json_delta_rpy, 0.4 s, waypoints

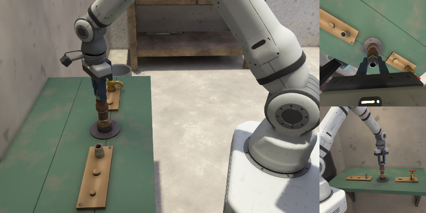R 607 -97 152, 0 0 -100, 81 -59 0, 30. Base. Camera 211 578 647, 22 -78 -58, -96 -28 1

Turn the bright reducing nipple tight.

{"arm": {"position": {"x": -0.8, "y": -0.3, "z": -0.3}, "rotation": {"roll": 0.0, "pitch": 0.0, "yaw": -12.4}, "grip": 0.15}}
